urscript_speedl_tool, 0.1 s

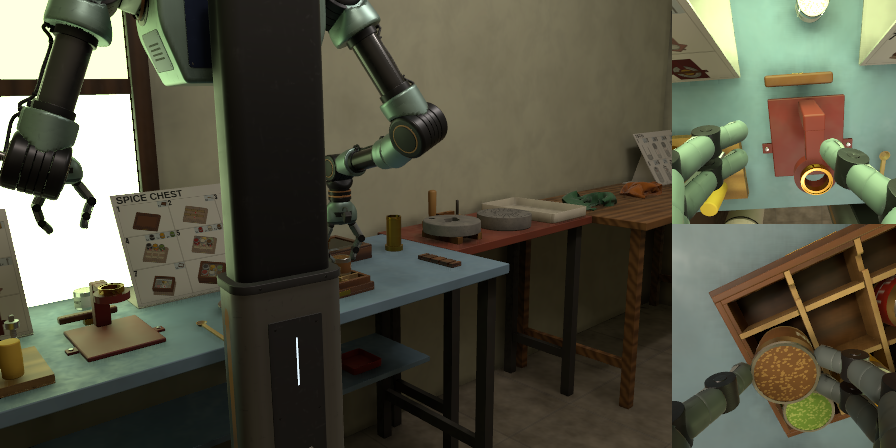R 2 401 1549, 0 100 0, -96 0 -29, 43, tips 0 -31 145, 12 30 147, -12 30 147. L -592 243 1282, 0 100 0, 86 0 51, 53, tips 0 36 146, 12 -34 147, -12 -35 147. Base. Camera 486, -1 20 98, 100 3 0

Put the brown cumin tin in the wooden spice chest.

speedl(in_tool([-0.004, -0.001, 0.070, 0.00, 0.00, 0.00]), a=5) # right
rq_move(197) # right
set_thumb([0.000, 0.000, 0.000]) # right
set_index([0.000, 0.000, 0.000]) # right
set_middle([0.000, 0.000, 0.000]) # right
speedl(in_tool([0.000, 0.000, 0.000, 0.00, 0.00, 0.00]), a=5) # left
rq_move(148) # left
set_thumb([0.000, 0.000, 0.000]) # left
set_index([0.000, 0.000, 0.000]) # left
set_middle([0.000, 0.000, 0.000]) # left
set_base([0.000, 0.000, 0.00])
